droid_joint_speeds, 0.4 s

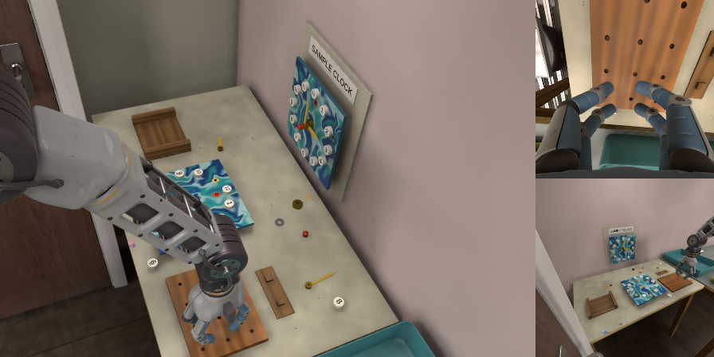R joints 1 29 118 2 33 -10, 775 -1 857, 0 2 -100, 99 13 1, 29, tips 18 -23 146, 18 23 146, -18 22 147, -18 -22 146. Torso joints 371. Base. Camera 630 -412 1723, 32 60 -73, 91 -40 7

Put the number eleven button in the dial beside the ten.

[0.36, 0.03, 0.06, 0.11, -0.03, -0.12, 0.77, 0.000, 0.000, 0.000, 0.000, 0.000, 0.000, 0.000, 0.000, 0.000, 0.000, 0.000, 0.000, 0.000, 0.000, 0.000, 0.000]
